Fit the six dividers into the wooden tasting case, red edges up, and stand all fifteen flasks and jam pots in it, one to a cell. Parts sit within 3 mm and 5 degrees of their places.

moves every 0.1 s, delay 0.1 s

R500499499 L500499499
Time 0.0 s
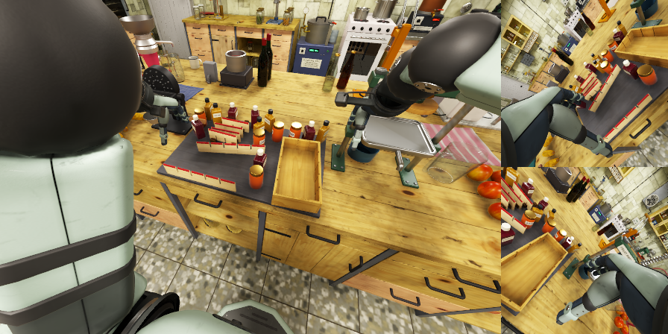C548 R562569340500600500532500595080t513490603i518589604m503590605r489590602e576514252 L449574351500600501469501405081t513510603i518411604m503411605r489410602e472508274 E518548

hold
Li501500500r500509501
R500500498 Lm501500500r500536496
Li502500500m502500500r502554473
Lr502545457
Lr502522461
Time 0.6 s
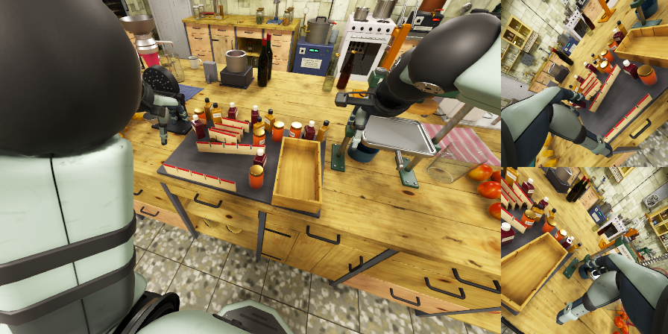C548 R562569340500600500532500595080t513490603i518589604m503590605r489590602e576514252 L449574351500600501469500405081t513510603i519411604m505411605r491463579e472508274 E518548

hold
hold
Lr500499496
hold
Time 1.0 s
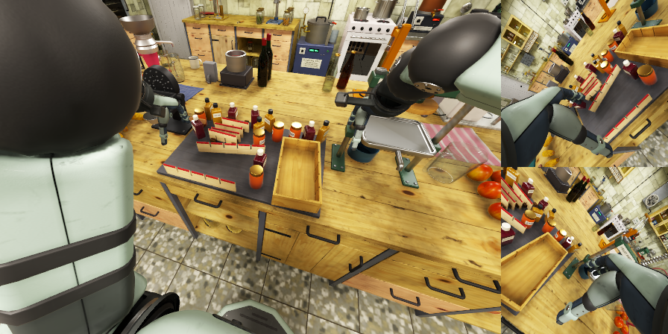C548 R562569340500600500532500595080t513490603i518589604m503590605r489590602e576514252 L449574351500600501469500405081t513511603i520411604m505411605r491467559e472508274 E518548

Ri501500500r500491501
Rm501500500r500464495
Ri502500500m502500500r502446473
Rr502456456
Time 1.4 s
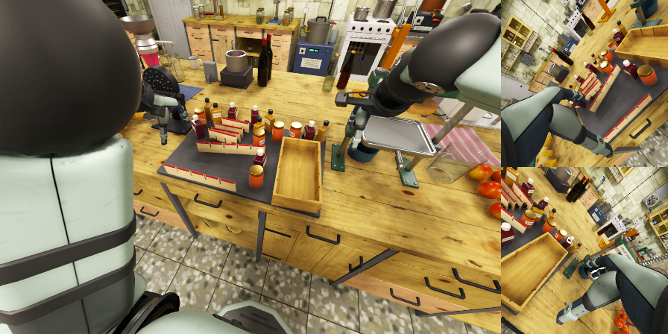C548 R562569340500600500532500595080t513490603i519589604m504590605r489567602e576514252 L449574351500600501469501405081t513511603i520411604m505411605r491466556e472508274 E518548

Rr502479460
hold
hold
Rr500500497
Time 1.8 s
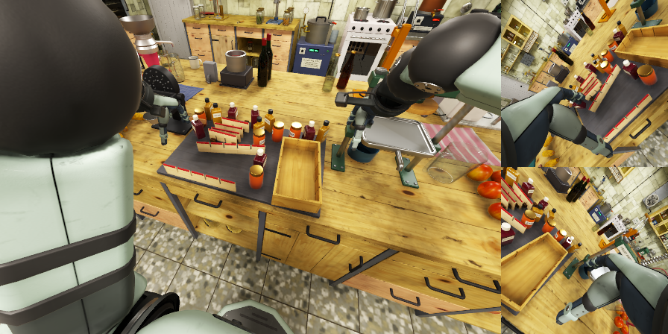C548 R562569340500600500532500595080t513489603i520589604m505590605r491534558e576514252 L449574351500600501469501405081t513511603i520411604m505411605r491466556e472508274 E518548

B502502498
B509508493
B518517486
B526525479
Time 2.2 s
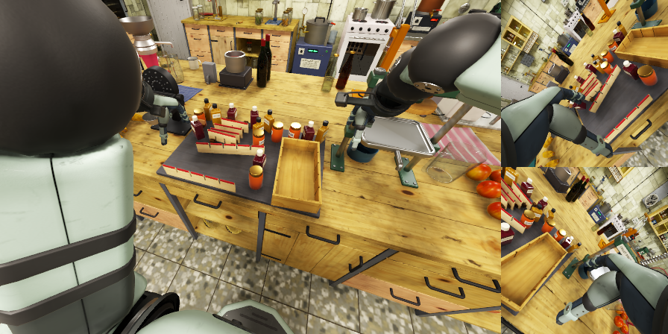C548 R562569341500600501532500595080t513489603i520589604m505590605r491534556e575515255 L449573352500600501469501405081t513511603i520411604m505411605r491466556e471509277 E518548

B534531473
B540536468
B544540464
B547542462
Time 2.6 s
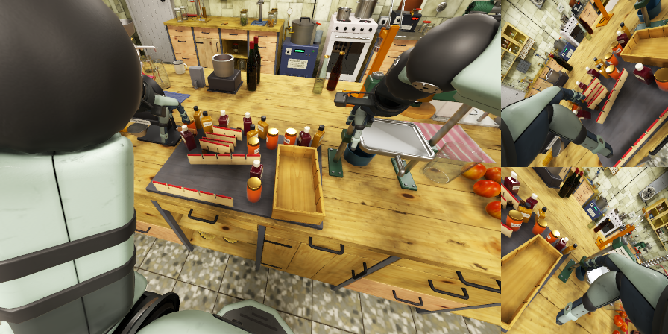C548 R563570341500600500532500595080t513489603i520589604m505590605r491534556e575515255 L449574352500600501469500405081t513511603i520411604m505411605r491466556e471508278 E518548

B548543462
B546542463
B543539465
B539535469
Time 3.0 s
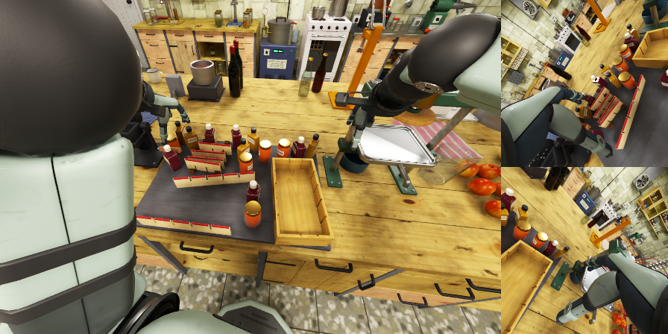C549 R563569340500600500532500595080t513489603i520589604m505590605r491534556e576514251 L449574351500600500469500405081t513511603i520411604m505411605r491466556e472508274 E518548

B533530473
B526524479
B518517486
B509508493
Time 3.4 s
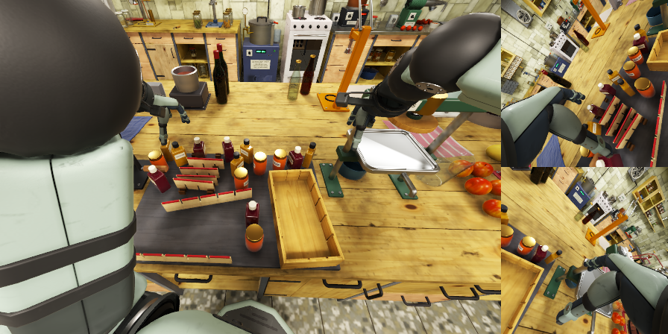C549 R563569339500600500532500595080t513489603i520589604m505590605r491534556e576514250 L449574350500600500469500405081t513511603i520411604m505411605r491466556e472508272 E518548

hold
hold
hold
hold
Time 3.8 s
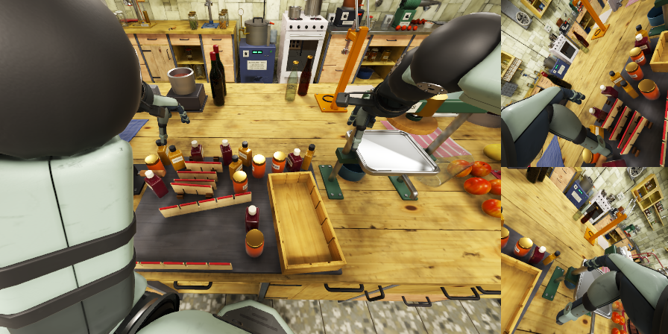C548 R562569340500600500532500595080t513489603i520589604m505590605r491534556e576514252 L449573351500600501469501405081t513511603i520411604m505411605r491466556e472508274 E518548

hold
hold
hold
hold
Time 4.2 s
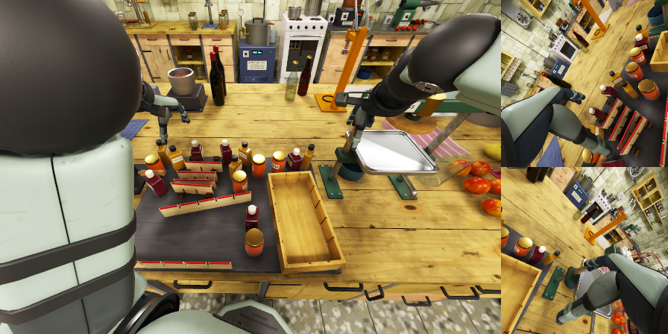C549 R563570340500600500532500595080t513489603i520589604m505590605r491534556e576514252 L449574351500600500469500405081t513511603i520411604m505411605r491466556e472508274 E518548

hold
hold
L500501500
L501505500499501500500
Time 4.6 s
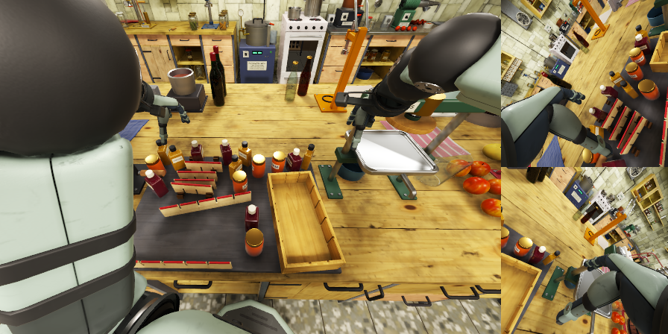C548 R562569340500600500532500595080t513489603i520589604m505590605r491534556e576514252 L449574351500600501469501405081t513511603i520411604m505411605r491466556e472508275 E518548

L502511500498503500500e492499504
L503517499497504500500e486497505
L506523498495506499500e482497507
L510528497494508499500e478498509
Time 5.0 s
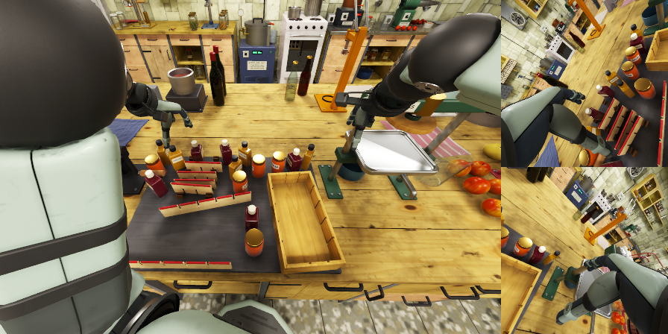C548 R562569340500600500532500595080t513489603i520589604m505590605r491534556e576514252 L450580351500600497464497407081t513511603i520411604m505411605r491466556e467507276 E518548

L514532496494510499500e475499509
L520532493494513499500e472500509
L526531490495515499500e469500509
L530527487496517499500e467501509
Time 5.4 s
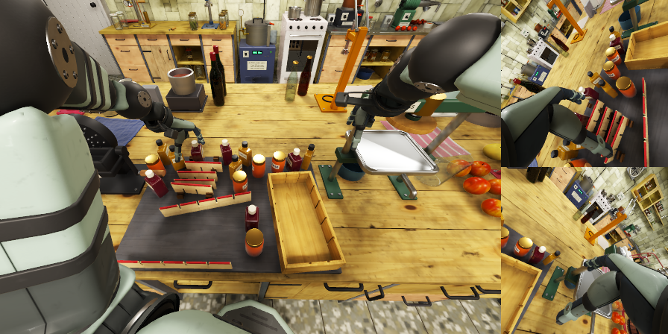C548 R563569340500600500532500595080t513489603i520589604m505590605r491534556e576514252 L457594349500599487449489415081t513511603i520411604m505411605r491466556e454507280 E518548

L534521484497519498500e465503509
L536514482498520498500e465506508
L536507481500521498500e465507507
L535500480502521497500e466508506
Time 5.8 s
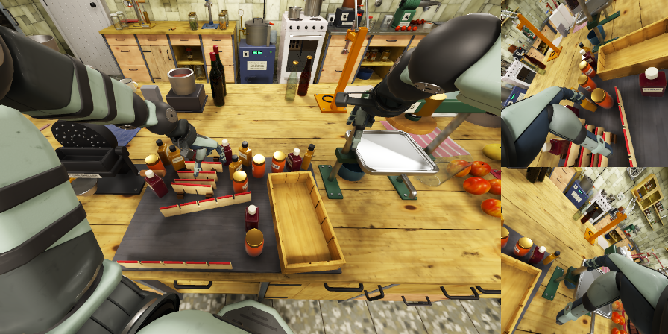C548 R562569340500600500532500595080t513489603i520589604m505590605r491534556e576514252 L472603342498599483426487434081t513511603i520411604m505411605r491466556e439509283 E518548

L533494481504520497500e469509505
L528490481505518497500e472510504
L524487483506517497500e474510503
L519485486507515498500e478510502
